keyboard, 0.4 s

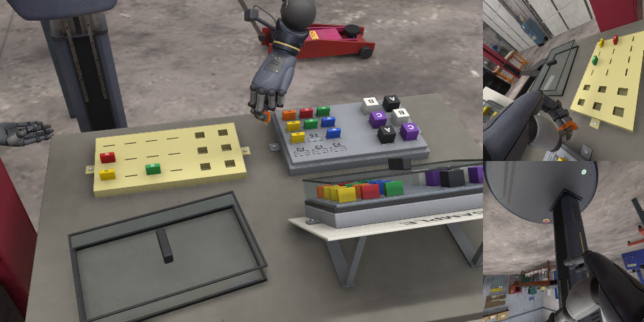R -601 983 1119, 95 -20 24, 2 80 61, 96, tips 15 -12 123, 21 106 124, 4 106 125, -13 107 122, -28 104 102. L 50 685 847, -2 100 -3, 50 3 87, 4, tips 15 -37 124, 24 -56 125, 5 -56 125, -10 -43 56, -22 -42 51. Base. Camera 1666, 0 70 71, 100 0 0

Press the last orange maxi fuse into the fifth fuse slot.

L> d77 f4 s1 q32 x4
